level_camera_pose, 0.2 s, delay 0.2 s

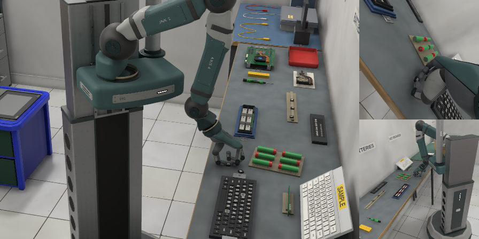R 200 925 1420, 1 98 -18, 100 -1 1, 4, tips 18 33 106, 18 60 108, 7 44 66. Base. Camera 922, 2 47 88, 100 -4 0
R550731605501598482600499501004t500500500i500500500m500500500 B500500500

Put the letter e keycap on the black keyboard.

R550730605501598482600499501001t500502499i500497499m500500498
